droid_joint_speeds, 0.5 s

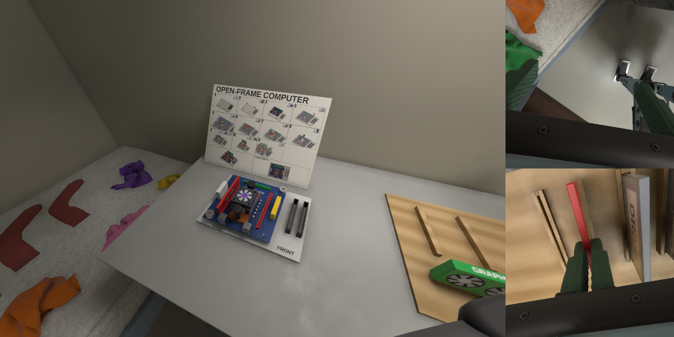R joints 121 104 -90 66 91 -89 -8, 244 -797 57, 1 0 -100, -51 -86 0, 6. L joints 126 94 -85 124 -85 97 -150, 358 460 103, -1 0 -100, 0 -100 0, 110. Torso joints 336. Base. Camera 220 -15 444, 74 -13 -66, -17 -99 0

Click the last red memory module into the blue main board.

[-0.01, 0.02, 0.53, 0.28, -0.14, -0.50, 0.25, 1.00, 0.00, 0.00, 0.00, 0.00, 0.00, 0.00, 0.00, 0.00, 0.000, 0.000, 0.000, 0.000]
